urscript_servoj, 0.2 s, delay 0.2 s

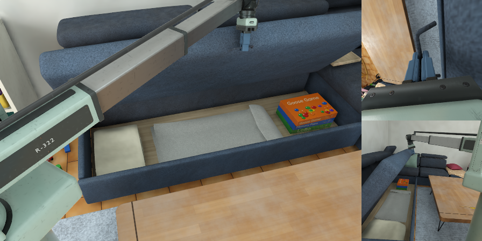R joints -81 93 338 323 -14 -110 34, 270 1073 850, 18 -33 -92, -66 65 -37, 8. Camera 601 -7 1485, -37 61 -70, 86 51 -1
servoj([-1.4151, 1.6160, 0.338, 0.323, -0.2501, -1.9202, 0.5902])
rq_move(234)

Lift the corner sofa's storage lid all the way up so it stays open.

servoj([-1.4159, 1.6164, 0.337, 0.321, -0.2625, -1.9103, 0.5931])
rq_move(179)
